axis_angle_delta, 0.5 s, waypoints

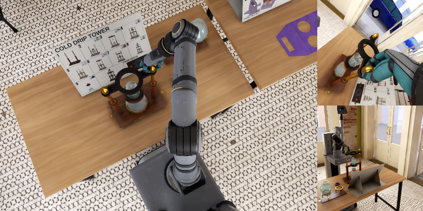R 450 -76 376, 0 0 -100, 28 96 0, 18, tips 13 25 104, 18 56 105, 3 56 105. Base. Camera 136 74 1210, 21 -12 -97, -48 -88 0

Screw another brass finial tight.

position: 0.0 0.2 0.0; rotation: 0.00 0.00 -1.00 63.7; gripper: 0.2; thumb: 0.2 2.4 -1.0; index: -0.1 -1.7 -0.6; middle: 0.1 -1.0 -0.4
base: 0.0 0.0 0.0
